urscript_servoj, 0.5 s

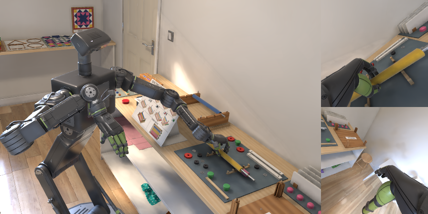R joints 96 69 -62 129 -101 98 -120, 402 -270 1170, 0 0 -100, 100 -8 0, 96, tips 15 -12 123, 21 106 124, 4 106 125, -13 107 122, -28 104 102. L joints 67 31 -82 62 19 -82 101, 652 362 885, 16 26 -95, -50 -81 -30, 23, tips 15 -27 124, 24 -65 126, 6 -65 125, -10 -41 57, -22 -41 52. Torso joints 461. Base. Camera 1044 -1096 1857, -43 79 -44, 86 50 6
servoj([1.6745, 1.2101, -1.0887, 2.2579, -1.7625, 1.7042, -2.0872]) # right
rq_move(0) # right
set_thumb([0.015, -0.012, 0.123]) # right
set_index([0.021, 0.106, 0.124]) # right
set_middle([0.004, 0.106, 0.125]) # right
set_ring([-0.013, 0.107, 0.122]) # right
set_little([-0.028, 0.104, 0.102]) # right
servoj([1.1719, 0.5427, -1.4375, 1.0801, 0.3395, -1.4371, 1.7558]) # left
rq_move(194) # left
set_thumb([0.015, -0.027, 0.124]) # left
set_index([0.024, -0.065, 0.126]) # left
set_middle([0.006, -0.065, 0.125]) # left
set_ring([-0.010, -0.041, 0.057]) # left
set_little([-0.022, -0.041, 0.052]) # left
set_torso([0.461])
set_base([0.000, 0.000, 0.0000])

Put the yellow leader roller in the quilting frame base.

servoj([1.6724, 1.2111, -1.0896, 2.2575, -1.7644, 1.7019, -2.0882]) # right
servoj([1.3361, 0.7575, -1.2716, 1.2032, 0.7079, -1.5548, 1.4420]) # left
rq_move(234) # left
set_thumb([0.016, -0.042, 0.120]) # left
set_index([0.023, -0.056, 0.123]) # left
set_middle([0.005, -0.059, 0.123]) # left
set_ring([-0.011, -0.043, 0.056]) # left
set_little([-0.021, -0.041, 0.051]) # left
set_base([0.000, 0.000, -0.0002])
